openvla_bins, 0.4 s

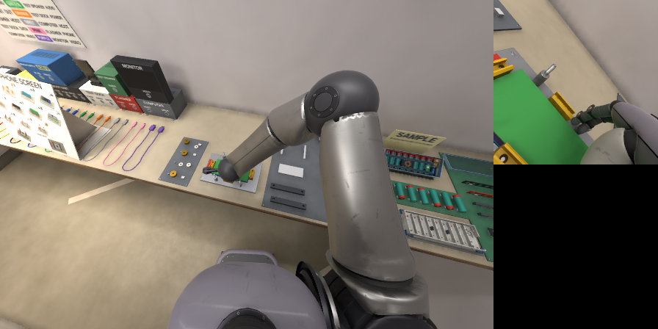R -29 21 650, 0 52 85, 27 -82 50, 68, tips 12 -1 105, 20 80 106, 5 79 105, -8 34 56. Base. Head 2 58. Camera 599, 0 -53 -85

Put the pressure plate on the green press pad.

162 103 115 126 134 136 143 128 137 128 128 119 128 128 119 128 128 128 128 128 128 128 128 128
